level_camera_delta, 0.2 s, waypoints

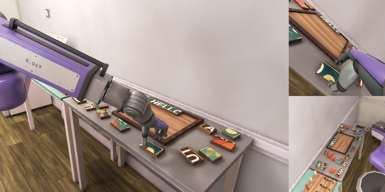R 44 482 673, 0 100 0, 67 0 74, 59, tips 15 11 122, 24 84 123, 6 84 123, -8 31 78, -18 32 70. Base. Camera 1258, 1 40 92, 100 -2 0

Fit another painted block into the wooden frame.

R500514499500500500499t500500500i500500500m500500500r499500499l500500501 B500500500
